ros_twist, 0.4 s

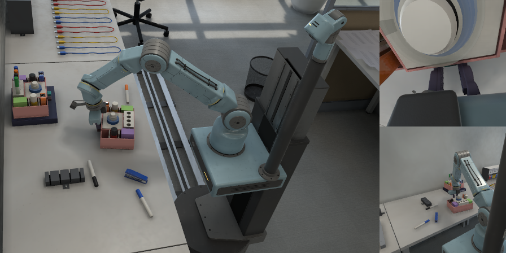R 563 -204 50, -18 4 -98, 20 98 0, 21. Base. Camera 774 1123 1313, -32 -67 -67, -94 28 16

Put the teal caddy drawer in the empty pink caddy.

twist: {linear: {x: -0.001, y: 0.000, z: 0.000}, angular: {x: 0.00, y: 0.00, z: 0.00}}
gripper: {position: 0.036}
cmd_vel: {linear: {x: 0.000, y: 0.000}, angular: {z: 0.000}}
